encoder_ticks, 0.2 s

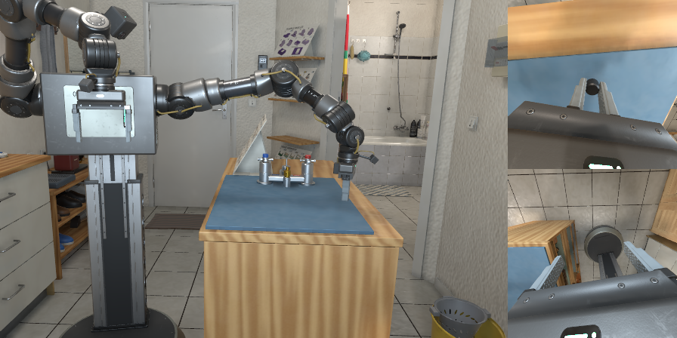R joints 141 -12 -121 91 -44 48 -160, 453 61 1143, 0 0 -100, 0 -100 0, 110. L joints -33 110 -21 64 -42 37 -36, 299 811 920, 0 0 -100, 87 -50 0, 23. Torso joints 736. Base. Camera 1538 242 1292, -96 19 -21, 19 98 3
3647,1916,667,3089,1551,2596,222,110,1669,3305,1811,2779,1566,2472,1639,23,736,0,0,2048

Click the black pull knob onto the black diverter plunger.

3647,1916,667,3089,1551,2596,222,110,1893,3325,1592,2894,1586,2436,1648,0,735,0,0,2048
